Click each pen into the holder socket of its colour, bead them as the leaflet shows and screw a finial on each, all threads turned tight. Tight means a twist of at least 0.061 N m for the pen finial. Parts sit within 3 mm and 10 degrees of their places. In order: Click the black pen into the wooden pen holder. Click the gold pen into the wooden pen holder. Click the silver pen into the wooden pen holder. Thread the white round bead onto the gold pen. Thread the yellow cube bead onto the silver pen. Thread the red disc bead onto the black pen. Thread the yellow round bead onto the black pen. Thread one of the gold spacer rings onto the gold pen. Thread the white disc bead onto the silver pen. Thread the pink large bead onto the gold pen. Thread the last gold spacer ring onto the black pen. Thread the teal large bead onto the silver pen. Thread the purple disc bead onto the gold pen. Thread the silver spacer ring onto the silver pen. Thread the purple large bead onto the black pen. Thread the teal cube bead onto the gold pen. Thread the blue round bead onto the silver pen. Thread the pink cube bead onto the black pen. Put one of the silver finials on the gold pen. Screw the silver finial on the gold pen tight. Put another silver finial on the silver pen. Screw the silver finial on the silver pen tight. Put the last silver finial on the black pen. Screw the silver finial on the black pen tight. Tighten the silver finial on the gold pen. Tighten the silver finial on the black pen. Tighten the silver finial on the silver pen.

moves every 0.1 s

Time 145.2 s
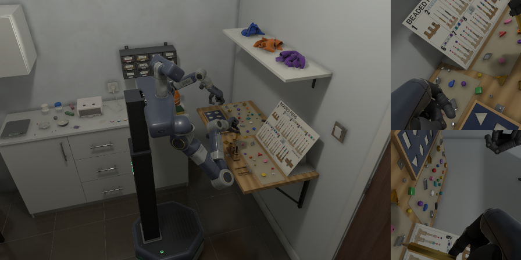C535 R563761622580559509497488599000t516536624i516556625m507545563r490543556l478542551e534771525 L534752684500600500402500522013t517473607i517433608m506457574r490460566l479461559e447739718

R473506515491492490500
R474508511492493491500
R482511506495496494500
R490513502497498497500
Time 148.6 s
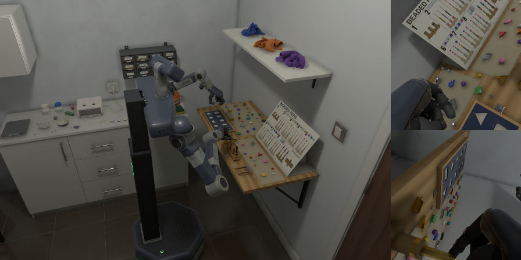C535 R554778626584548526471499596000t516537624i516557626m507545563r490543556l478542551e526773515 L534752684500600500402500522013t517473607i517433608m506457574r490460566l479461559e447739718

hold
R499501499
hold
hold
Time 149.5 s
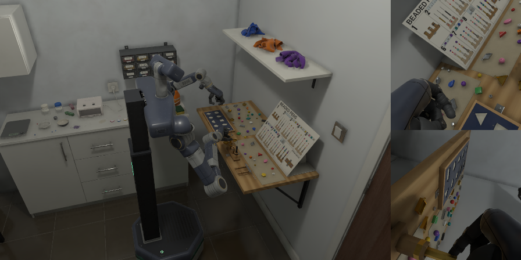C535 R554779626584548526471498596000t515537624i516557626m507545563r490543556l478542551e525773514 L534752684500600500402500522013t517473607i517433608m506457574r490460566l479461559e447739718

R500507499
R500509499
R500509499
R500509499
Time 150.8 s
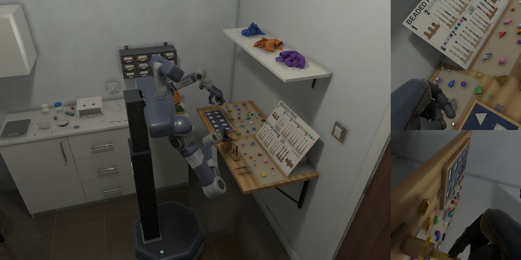C535 R554781626584547526471498596000t510537623i516557626m507545563r490543556l478542551e524774514 L534752684500600500402500522013t517473607i517433608m506457574r490460566l479461559e447740718

R500501499t507515495i503483493
R500500499t506514496i503484494
R500499499t506513496i503485494
R500498499t505512496i503486495
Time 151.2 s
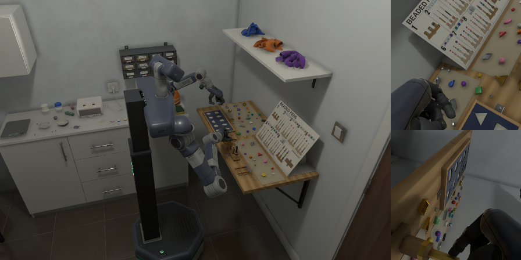C535 R554780626584548526471499596000t512536624i516557626m507545563r490543556l478542551e525773514 L534752684500600500402500522013t517473607i517433608m506457574r490460566l479461559e447740718

R499497499t504512497i502487496
R499497499t503511497i501488496
R499497499
hold
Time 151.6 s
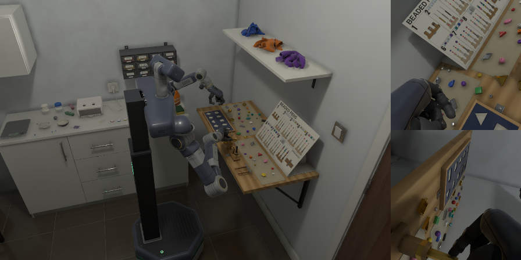C535 R554780626584548526471499596000t514536624i516557626m507545563r490543556l478542551e525773514 L534752684500600500402500522013t517473607i517433608m506457574r490460566l479461559e447739718

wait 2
Rt500505498i501494498
Rt499500500i500500501
Rt500499500i500502500
Rt500497500i500502499
Rt500496500i500503499
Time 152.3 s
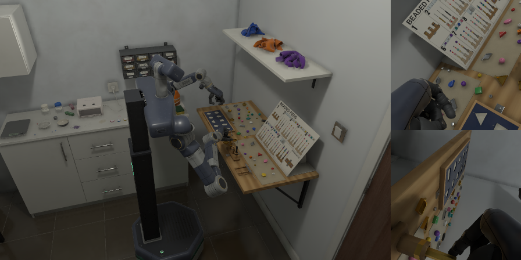C535 R554779626584548526471499596003t514534625i516559627m507545563r490543556l478542551e525773514 L534752684500600500402500522013t517473607i517433608m506457574r490460566l479461559e447739718

R500500499t500494500i498510499m500499503r500499502l500499501
Rt501497500i499507498m500499505r500500504l500500503
Ri499503499m500499504r500499504l500499504
Rm499500507r500498507l501497504
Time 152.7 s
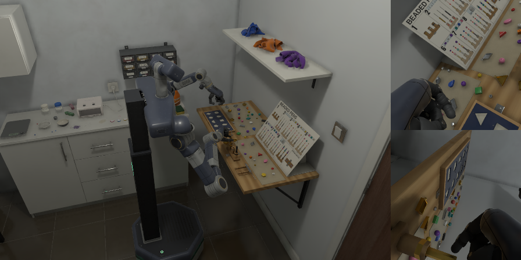C535 R554779626584548526471499596010t514529624i515566625m507544567r490542559l478541554e526773514 L534752684500600500402500522013t517473607i517433608m506457574r490460566l479461559e447739718

Ri500498500r500498505l501498505
Rr500499504
Rm500500502r500500502
Rm500500502r500500502l500500502
hold
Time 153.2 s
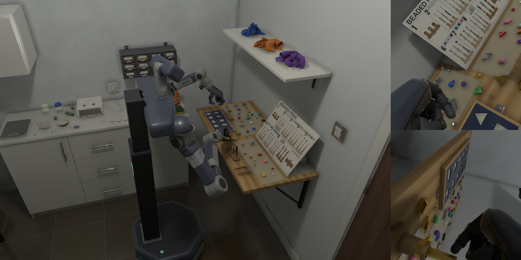C535 R554779626584548526471499596009t514529624i515564625m506543573r490540566l478539559e526773514 L534752684500600500402500522013t517473607i517433608m506457574r490460566l479461559e447739718

hold
R491496497t501503499i501498499
R484493493501500501500t501508498i501494498m500500498r500500498l501500498
R484492485503503504500t501502500i500499500m500500501r500500499l501500500
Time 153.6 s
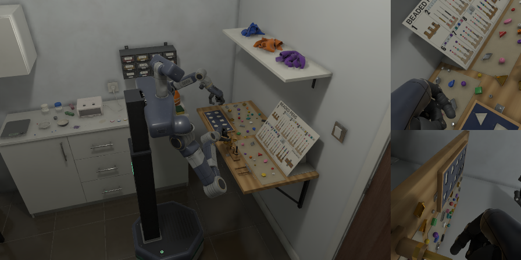C535 R550778624583549526471497596003t515534623i516561624m506543573r490540565l479539559e524774514 L534752684500600500402500522013t517473607i517433608m506457574r490460566l479461559e447739718

R487493479506506507500t500504499i500496499m500500499r500500498l500500499
R493495475508508511500t501506499i501495499m500500497r500500497l500500497
R499497473509508513500t500497501i500502501m500500501r500500501l500500501
R502499472509509513500
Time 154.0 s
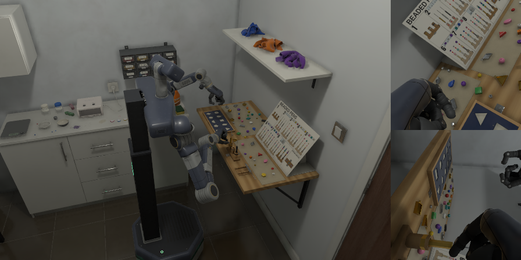C535 R548776613577559523485482597001t516535624i516560624m506543572r490540564l479539558e514774505 L534752684500600500402500522013t517473607i517433608m506457574r490460566l479461559e447740718

R503499474510509513500i499505502m500500502r500500502l500500502
R503498475510509513500m500500501r500500501
R503499476509510513500
R504499477509510513500t500499500
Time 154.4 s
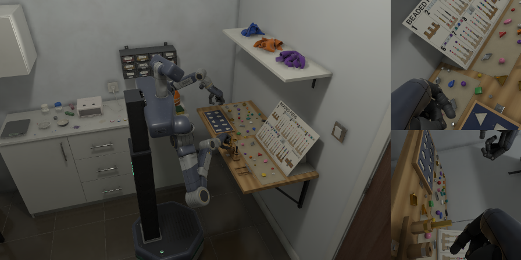C535 R549776603567571522504467594007t515531625i516563626m506543574r490540566l478539559e503772495 L534752684500600500402500522013t517473607i517433608m506457574r490460566l479461559e447740718

R505500477510509513500
R506501478510509513500
R507501478509509512500
R509501478509509512500
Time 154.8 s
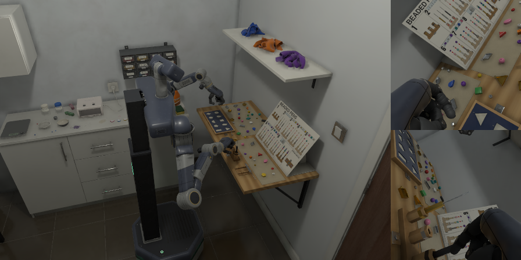C535 R552777593556579525524456586008t515530624i516563626m506543574r490540566l478539559e493767487 L534752684500600500402500522013t517473607i517433608m506457574r490460566l479461559e447740718

R509501479510509513500
R510502480510509513500
R511502480509509513500
R512502481509509513500
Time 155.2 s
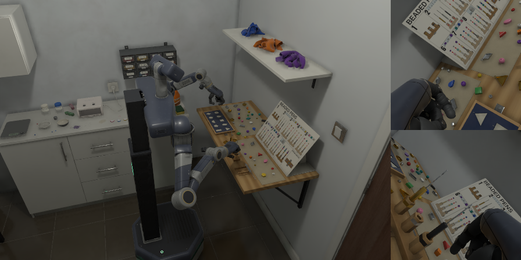C535 R556778585542585530545451575008t515530624i516563626m506543574r490540566l478539559e487761482 L534752684500600500402500522013t517473607i517433608m506457574r490460566l479461559e447740718

R513503481510510512500
R514504482510510512500
R515504482509509513500
R516505482509509513500
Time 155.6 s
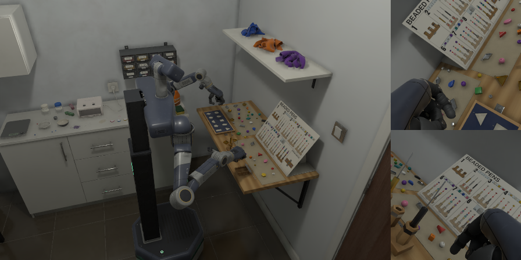C535 R562780577530588538565452560008t515530624i516563626m506543574r490540566l478539559e485756479 L534752684500600500402500522013t517473607i517433608m506457574r490460566l479461559e447739718

R516505482510509513500
R516505482510509512500
R517506482509509512500
R518506481509510513500
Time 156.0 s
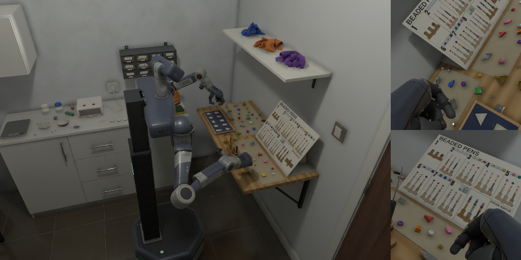C535 R570783570519586547581459543008t515530624i516563626m506543574r490540566l478539559e486751477 L534752684500600500402500522013t517473607i517433608m506457574r490460566l479461559e447739718

R519507480509509513500
R518511483509508511500
R517514489507507509500
R511516498504504505500
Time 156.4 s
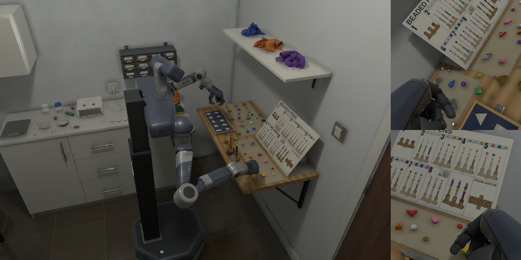C535 R578788564511583555591469529008t515530624i516563626m506543574r490540566l478539559e489749476 L534752684500600500402500522013t517473607i517433608m506457574r490460566l479461559e447739718

R505516505
R501510505500501500500
hold
hold
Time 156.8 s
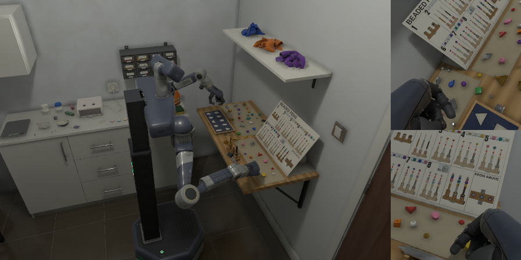C535 R579792566511582556591469527008t515530624i516563626m506543574r490540566l478539559e491753478 L534752684500600500402500522013t517473607i517433608m506457574r490460566l479461559e447739718

R499499500
hold
hold
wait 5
R499501502
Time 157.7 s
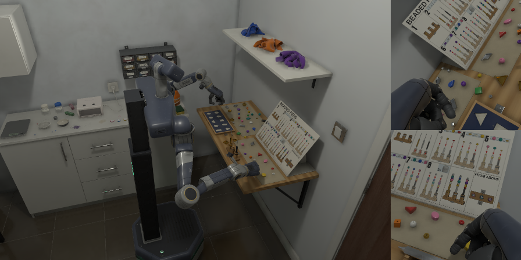C535 R579791566511582556591469527008t515530624i516563626m506543574r490540566l478539559e491753478 L534752684500600500402500522013t517473607i517433608m506457574r490460566l479461559e447739718

R500504503
R501506505
R501508506
R500509507
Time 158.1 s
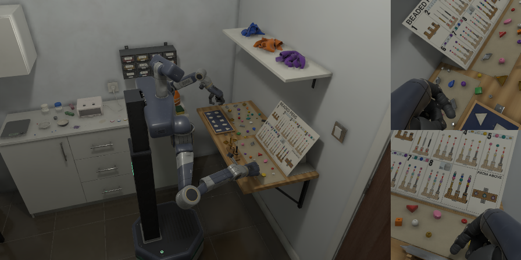C535 R579794568511582556591469528008t515530624i516563626m506543574r490540566l478539559e492756480 L534752684500600500402500522013t517473607i517433608m506457574r490460566l479461559e447739718

R501509506
R501507505
R500504503
hold
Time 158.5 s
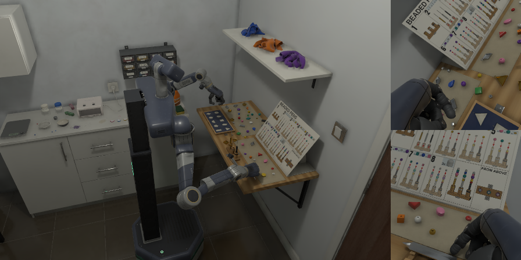C535 R580797571511582556591469527007t515531624i516563626m506543574r490540566l478539559e493759482 L534752684500600500402500522013t517473607i517433608m506457574r490460566l479461559e447739718

hold
R499501501t500504500i500495500
Rt499505500i500494500
Ri500494500
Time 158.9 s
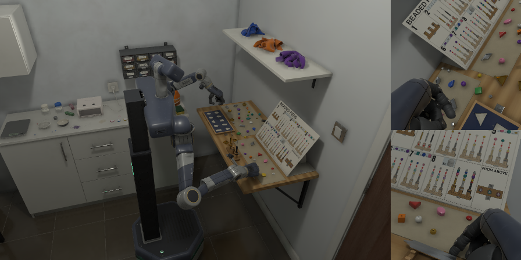C535 R580798571511582556591469528002t515534624i516559626m506543574r490540566l478539559e493759482 L534752684500600500402500522013t517473607i517433608m506457574r490460566l479461559e447739718

R499501500t500504500i501495500
Rt500502499i501495498
Rt501507497i502490496m500500498r500500498l501500499
Rt501512495i503485494m500500497r500500497l501500497
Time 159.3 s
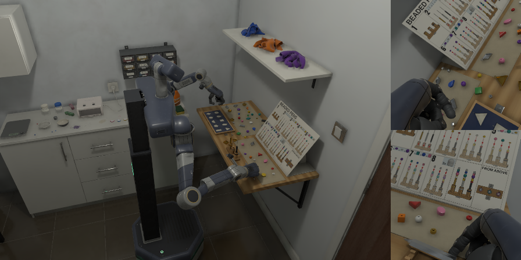C535 R580798571511582556591469527000t516535624i516558625m506543573r490540565l479539559e492760482 L534752684500600500402500522013t517473607i517433608m506457574r490460566l479461559e447739718

Rt500512496i502487495
Rt500506498i501492497m500500497r500500497l501500497
Rt500504499i500493498m500500497r500500497l501500498
R499498500m500500497l500500498
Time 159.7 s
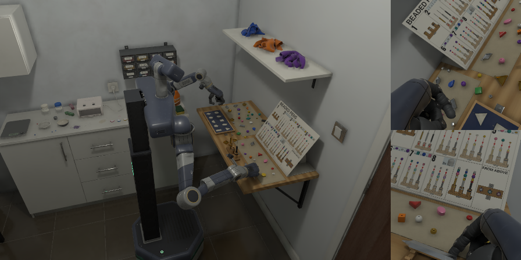C535 R579798571511582556591469527000t516536624i516558626m506543570r490540561l479539555e492760482 L534752684500600500402500522013t517473607i517433608m506457574r490460566l479461559e447739718

R499491500t500505499m500500497r500500497l500501498
R499483500m500500497r500501498
R498476502498499497500
R497472505495497495500i501494498m500501498r500501499l500501499
